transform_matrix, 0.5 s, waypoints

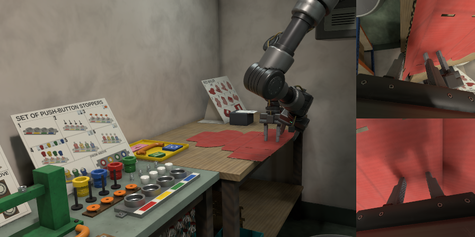R 349 -68 756, 1 14 -99, -100 2 0, 43. L 256 8 802, 34 -53 -78, 91 -2 41, 47. Base. Camera -69 1464 1160, 51 -84 -18, -86 -51 -5
right matrix: -0.020 -1.000 0.006 0.349 -0.991 0.021 0.135 -0.068 -0.135 -0.003 -0.991 0.756; gripper: 0.043
left matrix: 0.238 0.910 0.339 0.256 0.845 -0.023 -0.534 0.008 -0.478 0.413 -0.775 0.802; gripper: 0.047
base: 0.000 0.000 0.000

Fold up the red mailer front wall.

right matrix: -0.018 -1.000 0.003 0.347 -0.990 0.018 0.139 -0.068 -0.139 0.000 -0.990 0.751; gripper: 0.044
left matrix: 0.080 0.992 0.102 0.289 0.863 -0.018 -0.504 -0.004 -0.498 0.128 -0.858 0.799; gripper: 0.021
